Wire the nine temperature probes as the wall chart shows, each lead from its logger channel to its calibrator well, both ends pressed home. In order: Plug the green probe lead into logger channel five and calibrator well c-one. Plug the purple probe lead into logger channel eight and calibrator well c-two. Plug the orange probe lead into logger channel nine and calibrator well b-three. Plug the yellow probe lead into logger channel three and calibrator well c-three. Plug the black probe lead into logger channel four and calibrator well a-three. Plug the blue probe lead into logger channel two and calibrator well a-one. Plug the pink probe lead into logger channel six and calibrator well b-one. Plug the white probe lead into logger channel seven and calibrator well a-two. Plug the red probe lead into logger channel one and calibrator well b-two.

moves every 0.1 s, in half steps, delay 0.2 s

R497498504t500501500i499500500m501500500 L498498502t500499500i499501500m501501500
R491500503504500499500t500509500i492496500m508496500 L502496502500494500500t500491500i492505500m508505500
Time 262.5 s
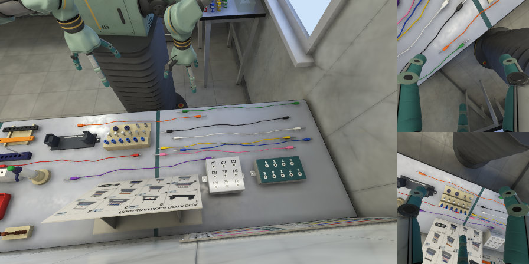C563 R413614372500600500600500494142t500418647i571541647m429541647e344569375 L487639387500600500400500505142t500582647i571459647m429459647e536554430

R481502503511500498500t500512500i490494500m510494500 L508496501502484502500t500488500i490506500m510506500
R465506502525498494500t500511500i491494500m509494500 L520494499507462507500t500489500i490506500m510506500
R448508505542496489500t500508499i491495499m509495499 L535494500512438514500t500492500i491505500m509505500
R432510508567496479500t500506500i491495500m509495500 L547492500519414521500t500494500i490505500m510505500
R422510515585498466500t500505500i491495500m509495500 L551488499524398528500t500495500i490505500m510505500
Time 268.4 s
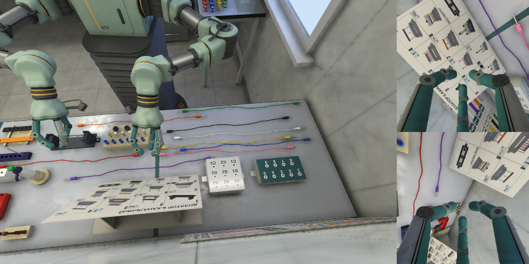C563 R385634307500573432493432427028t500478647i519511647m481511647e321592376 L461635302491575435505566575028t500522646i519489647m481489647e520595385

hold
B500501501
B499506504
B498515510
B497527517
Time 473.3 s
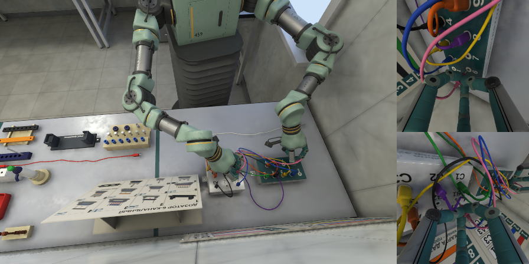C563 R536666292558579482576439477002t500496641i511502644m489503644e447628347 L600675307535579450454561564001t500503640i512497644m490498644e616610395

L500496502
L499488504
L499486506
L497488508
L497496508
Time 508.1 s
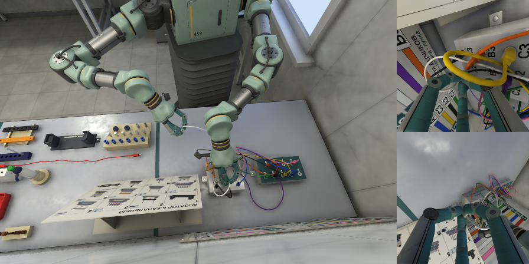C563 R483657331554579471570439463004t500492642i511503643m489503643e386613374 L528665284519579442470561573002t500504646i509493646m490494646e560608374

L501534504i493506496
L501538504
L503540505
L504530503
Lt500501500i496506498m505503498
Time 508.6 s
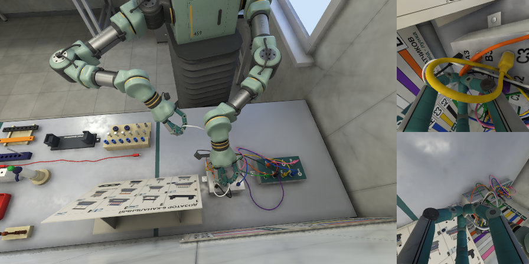C563 R483656332554579471570439463004t500492642i511503643m489503643e386613374 L527669285519578441471562573002t500503645i509492646m489493646e559610374

Lt500498499i493508497m508504497
Lt500497498i490509495m510504495
L504500503i490505495m510504496
Rt500501500 Lt500494497i489505494m511504495
Lt500494497i488505494m512504495
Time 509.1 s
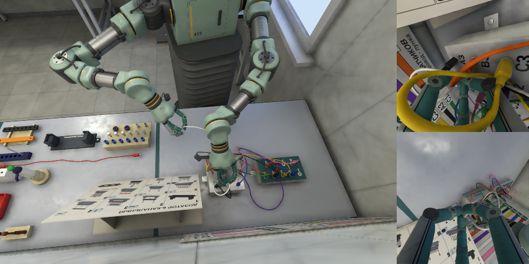C563 R483657331554579471570439463004t500492642i511503643m489503643e386613374 L527672285519579442470561573001t500503645i510496646m489496646e558612375

L502498502t500493496i487506493m512505493
Lm513505493
L500498502t500499498i492503495m508502495
Lt500510501i502497499m499497499
Rm528497482 Lt500517502i508493501m492493501
Lt500518502i509493501m491492501
Lt500519503i509493502m491492502
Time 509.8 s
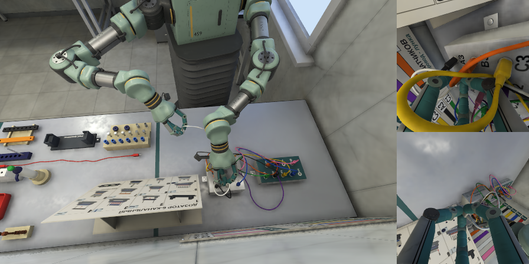C563 R483656331554579471570439463004t500492642i511503643m489504643e386613374 L527672285519579442470561573002t500505645i510496645m489496645e558613374

L499498508t500519504i508494501m496496501
Lt500519505i507494501m499499500
L496498510t500520506i506495501
L499484504t500521506i505495502m501501500
L502468498t500515505i502498500m502501499
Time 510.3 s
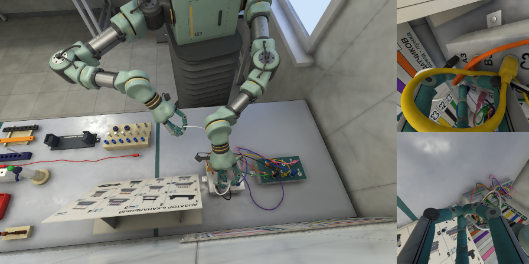C563 R484657331554579471570439463004t500492642i511503643m489504643e386613374 L528672284520579441470562573021t500513642i517491646m480488647e558612374

L502470498t500501501i493504497m508505496
Lt500486495i483511491m516510491
L504492503t500474489i475515485m523514485
Lt500479490i478513486m520512486
Lt500510505i512493507m489492506
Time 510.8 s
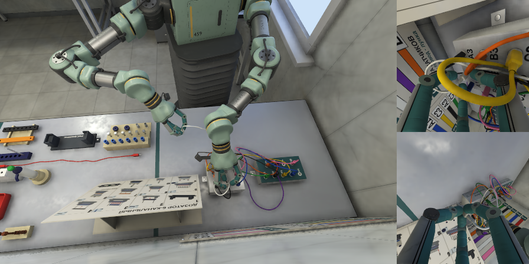C563 R483656331554579471570439463004t500492642i511503643m489504643e386613374 L528668283519579442470561573018t500520645i514491644m488493643e558610374

Lt500509507i511492507m490492507
Lt500507505i504496504m497496504
Lt500498500i496502499m504502499
Lt500495497i491505496m509505496
Lt500500501i500500501m500500501
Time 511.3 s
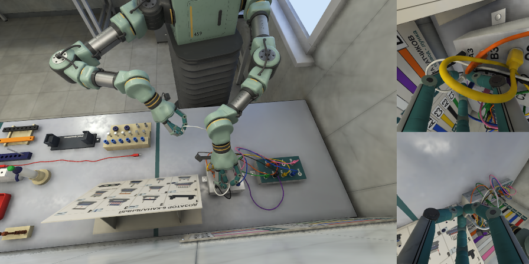C563 R483657331554579471570439463004t500492642i511503643m489504643e386613374 L528667283519579442470561573019t500516646i516491646m484491646e558610374

Lt500494498i494504497m507504497
Lt500487493i484509489m516509489
Lt500480488i477513482m524514482
Lt500486492i481510487m520511486
Lt500493497i487506493m514507492
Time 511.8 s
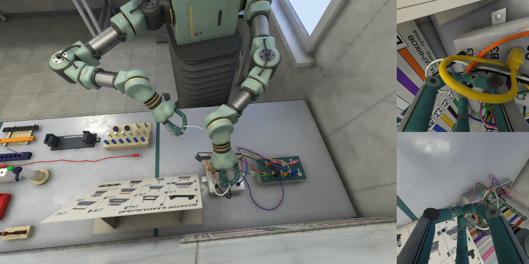C563 R483657331554579471570439463004t500492642i511503643m489504643e386613374 L528667283519579442470561573003t500509643i509496643m491495644e558610374

Lt500494498i488505494m513506493
Lt500499500i493502497m507503496
Lt500508503i503497501m497497501
Lt500514504i510493503m490493503
Lt500513504i511492504m489492504
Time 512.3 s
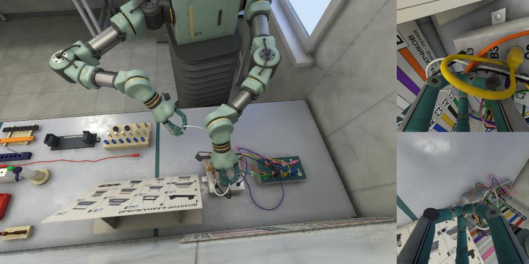C563 R483656331554579471570439463004t500492642i511503643m489504643e386613374 L528667283519579442470561573000t500506643i508497643m492497643e558610374

Li510493503m490493503
Li504497501m496497501
Lt500501500
L501494506
L501488506
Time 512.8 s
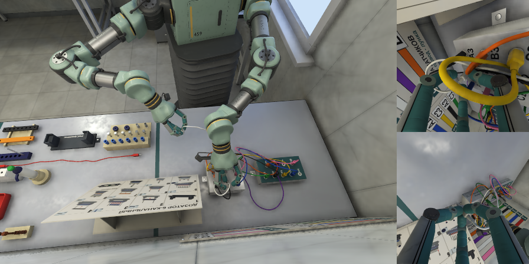C563 R483657331554579471570439463004t500492642i511503643m489504643e386613374 L528668283519579442470561573026t500521647i518489646m481489647e558610374

L501480508t500495500i497502500m503502500
L501476508i496502500m504503500
L501478508t500495500e500484500
L501486508t500496500i496502500m504503500
Li496502500m504502500
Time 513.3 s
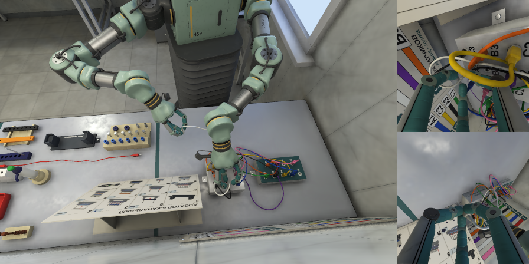C563 R483657331554579471570439463004t500492642i511503643m489504643e386613374 L528665283519579442470561573020t500517647i516491646m484491647e559609374

Lt500497498i497502498m504502498
Lt500490495i489506494m512506494
Lt500495500i497502500m504502500
L501496504t500499502i500500502m501501502
Lt500500503i501499504m499500503
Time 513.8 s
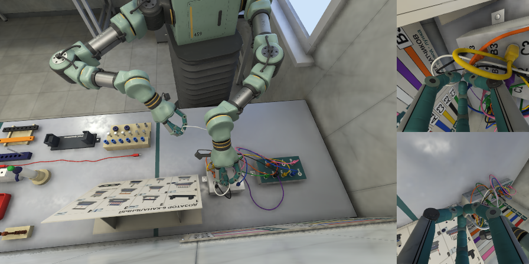C563 R483656331554579471570439463004t500492642i511503643m489504643e386613374 L528664284519579442470561573002t500509644i508495643m492495644e560607374

Lt500497501i498501502m502502501
Lt500495500i496502500m504502500
L501498504t500494500i495503500m505503500
L501506506t500494499i494504499m506503499
L499516508t500493499i494504499m506504499
L498522510t500494498i493505498m507505498
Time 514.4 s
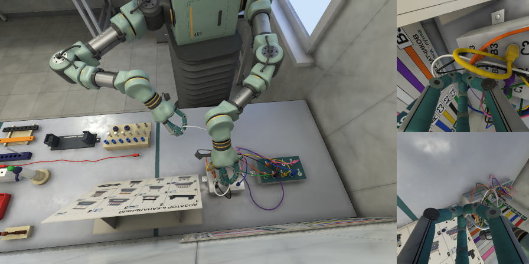C563 R483657331554579471570439463004t500492642i511503643m489504643e386613374 L528664284519579442470561573001t500507647i508495647m492495647e559607374

Rt500501499 L501524508t500490495i489507493m511508493
Ri472497482 L501526504t500489494i488508492m512508492
L502526502i488508493m512508493
L501534504i488508493
L504538503m512509493
